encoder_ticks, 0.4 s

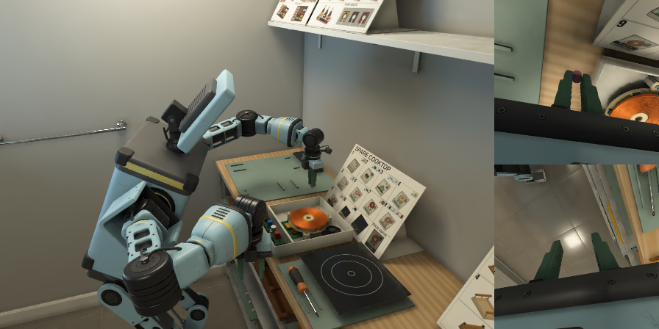R joints 150 73 -113 134 -76 90 -33, 352 -309 151, -1 1 -100, 100 5 -1, 44. L joints 128 42 -106 76 100 -84 49, 601 321 101, 0 1 -100, 31 -95 0, 14. Torso joints 411. Base. Camera 395 -1115 855, -5 91 -42, 100 3 -4
3756,2877,759,3576,1184,3068,1670,44,3501,2530,837,2909,3185,1095,2611,14,411,0,0,2048

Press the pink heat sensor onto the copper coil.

3763,2878,764,3576,1190,3073,1670,44,3512,2449,844,2988,3195,1106,2766,0,407,0,0,2048
